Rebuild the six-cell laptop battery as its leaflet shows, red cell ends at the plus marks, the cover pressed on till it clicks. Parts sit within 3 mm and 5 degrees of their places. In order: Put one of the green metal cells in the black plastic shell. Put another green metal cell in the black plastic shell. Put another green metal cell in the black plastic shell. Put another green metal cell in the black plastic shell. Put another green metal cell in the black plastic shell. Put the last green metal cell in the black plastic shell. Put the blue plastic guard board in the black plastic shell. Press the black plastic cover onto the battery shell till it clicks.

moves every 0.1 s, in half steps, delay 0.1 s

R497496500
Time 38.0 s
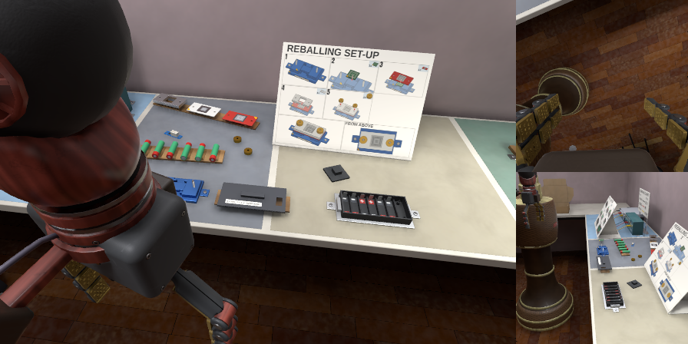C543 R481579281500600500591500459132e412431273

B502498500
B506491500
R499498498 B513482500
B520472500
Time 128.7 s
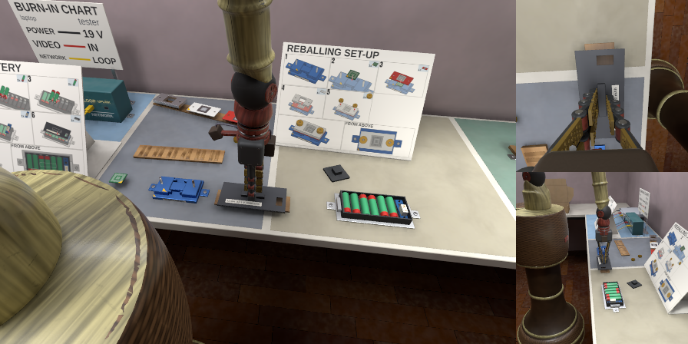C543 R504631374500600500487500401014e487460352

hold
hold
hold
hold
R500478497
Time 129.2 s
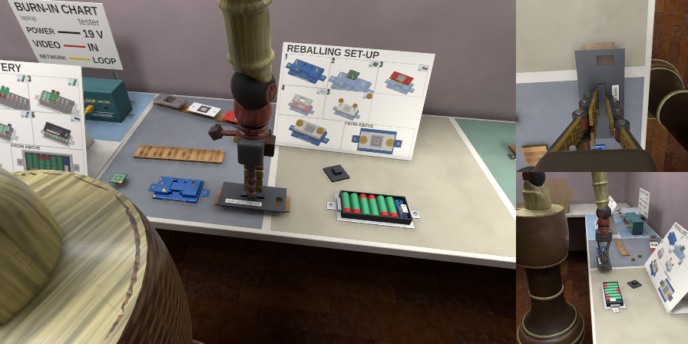C543 R504631374500600500487500401013e487460352

R503454497
R520430496
R542420494
R572434493
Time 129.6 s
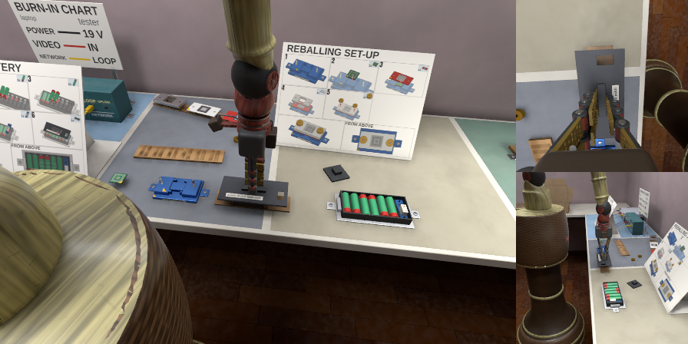C543 R505623374500600500487500401013e485454348

R592460492
R606482493
R609492493
R606498490
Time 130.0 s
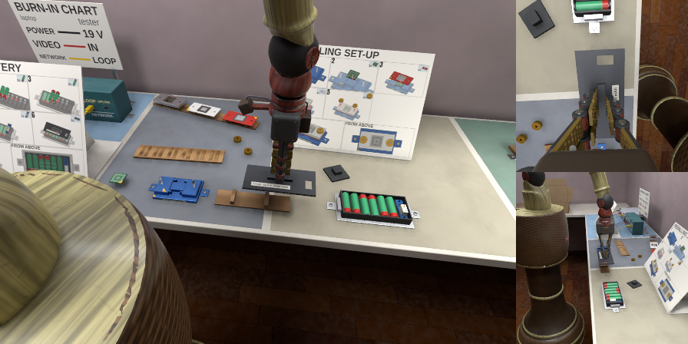C543 R519614372499600500487500401013e491449340

R605498489
R606496490
R605496492
R605496492
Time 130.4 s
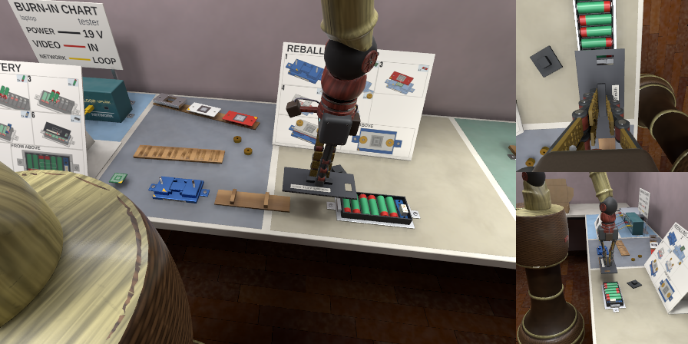C543 R542614371499600500487500401013e502455336

R602498491
R602506491
R595516492
R572530493
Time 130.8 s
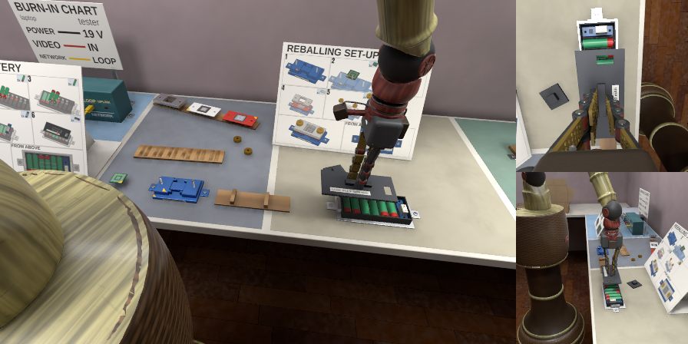C543 R567614369499600500487500401013e513462334

R549536496
R522534498
R506524501
R497512500
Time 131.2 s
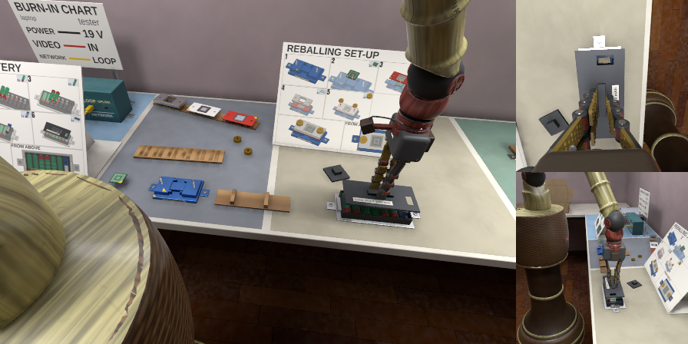C543 R579622368499600500487500401013e520472334

R496502498
hold
hold
hold
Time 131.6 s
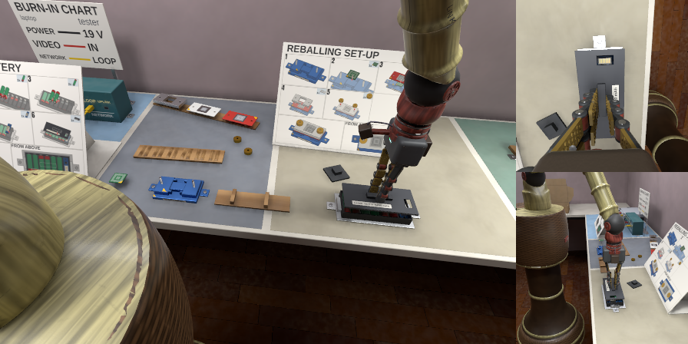C543 R579624368500600500487500401013e520473334

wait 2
R494494499
hold
Re511506507
hold
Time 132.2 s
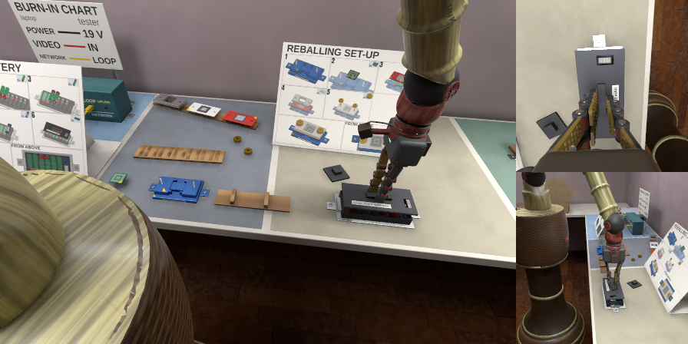C543 R579624368500600500487500401013e520473334

hold
R497506500500498500500
R494516499
R494520499
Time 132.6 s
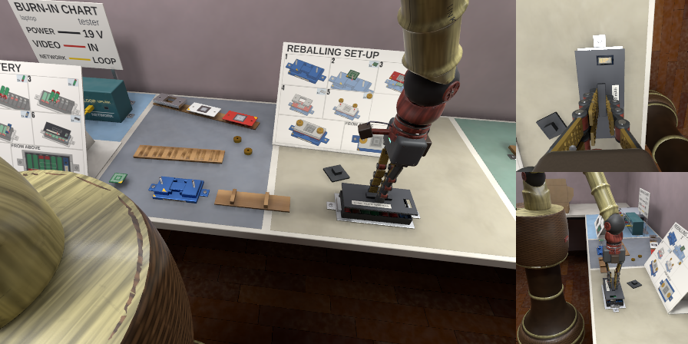C543 R579624368500600500488500401013e521473334

R497514500
R497512500
R496510498
R496512498
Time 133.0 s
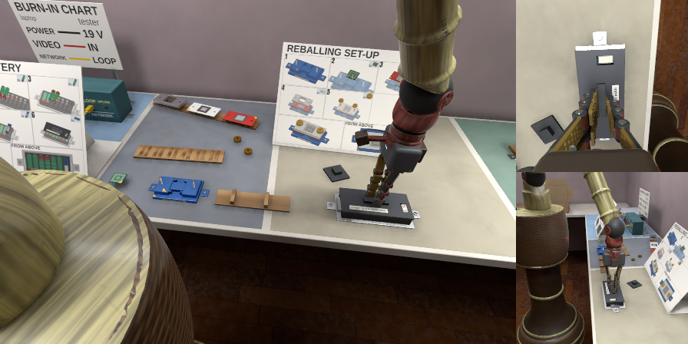C543 R579628368500600500488500401013e522476335

R496516498
R496524498
R496530498
R494530499
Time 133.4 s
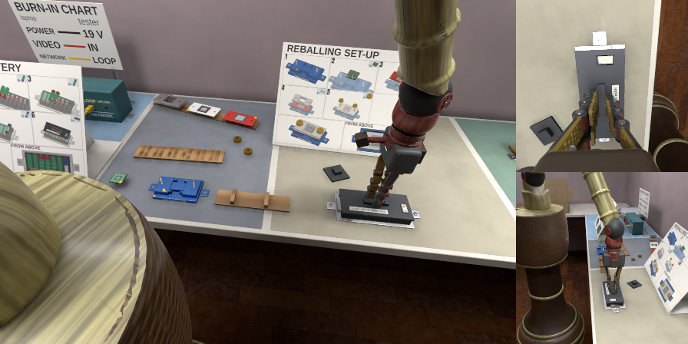C543 R579629368500600500488500401013e522478335

hold
hold
R494516499
R494504499
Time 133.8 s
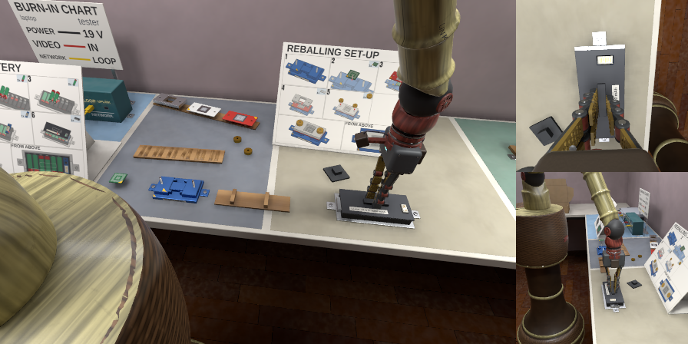C543 R579629368500600500488500401013e523479336

R494498499
R494494499
hold
hold
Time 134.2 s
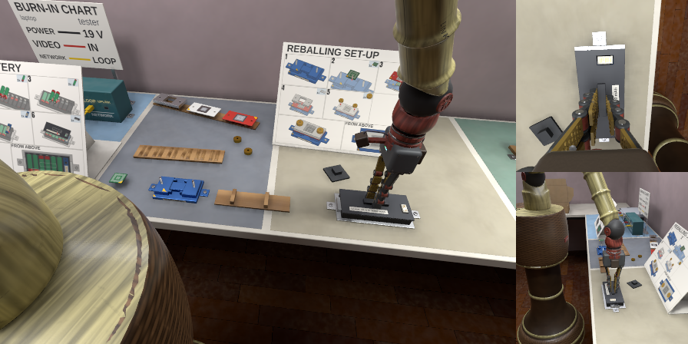C543 R579629368500600500488500401013e522477335

R496494501500500500513
hold
hold
hold
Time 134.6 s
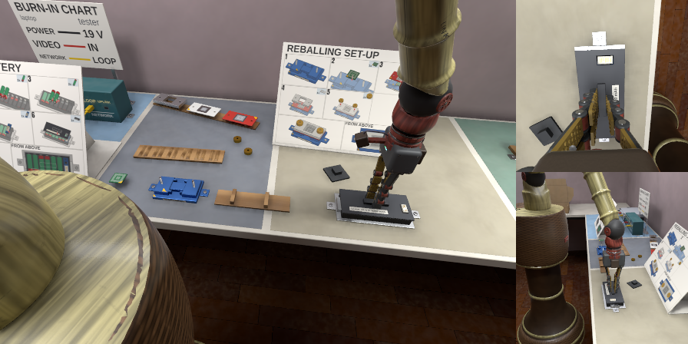C543 R579629368500600500488500401014e522477335

hold
hold
R499496496
hold
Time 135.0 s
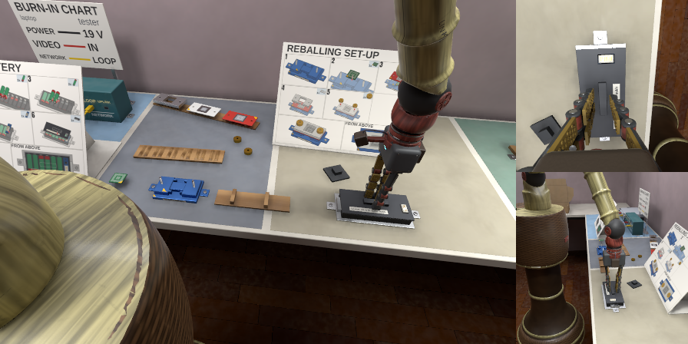C543 R579629368500600500488500401026e522477335

hold
hold
R497472500500500500524
R497444500
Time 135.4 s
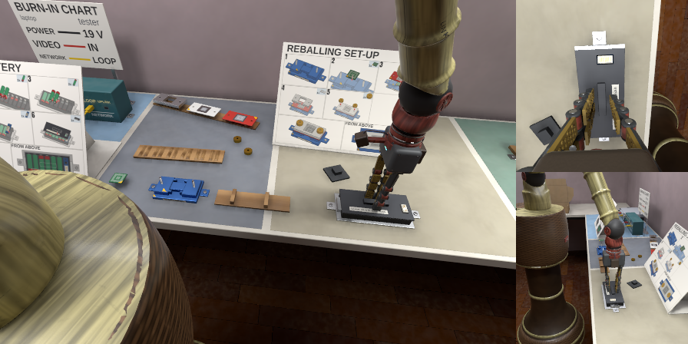C543 R579629368500600500488500401026e522477335

R500412500
R496400498
R497398500
R496410498
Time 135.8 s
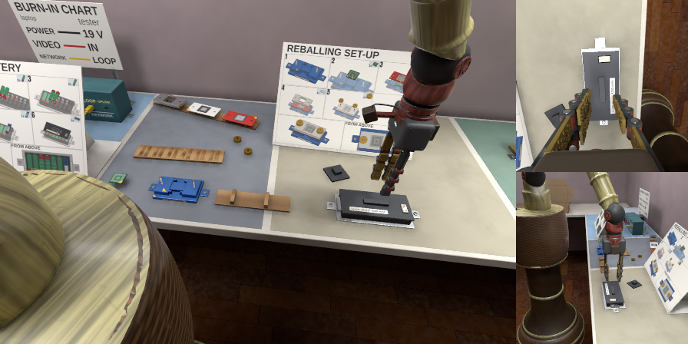C543 R579611368500600500488500401042e517466332

R499432498
R499454498
R499476498
hold
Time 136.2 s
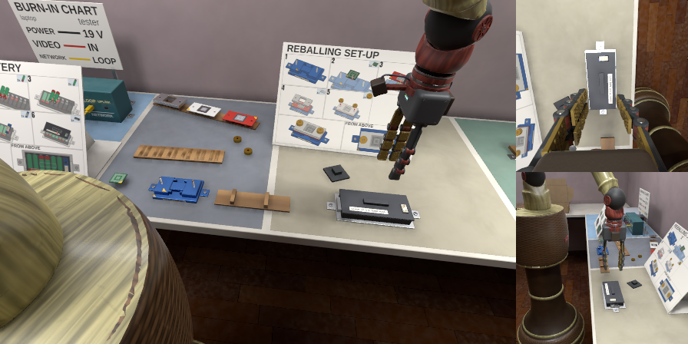C543 R579600368500600500488500401050e513457330

hold
hold
hold
hold
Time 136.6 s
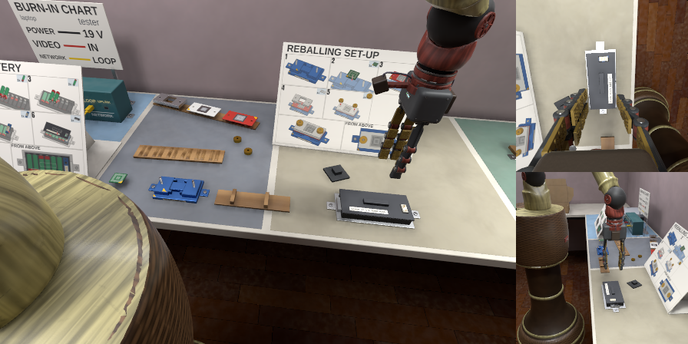C543 R579599368500600500488499401050e513456330

hold
hold
hold
hold
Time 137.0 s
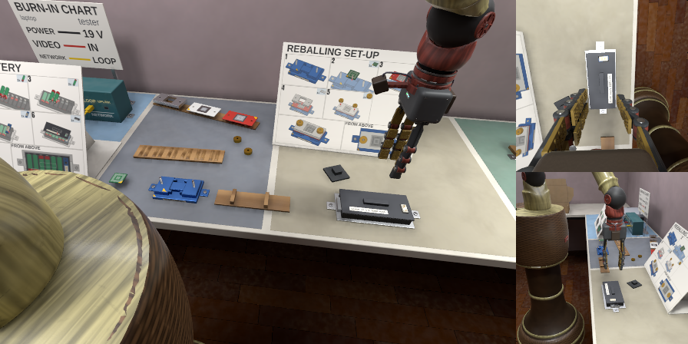C543 R579599368500600500488499401050e513456330

done
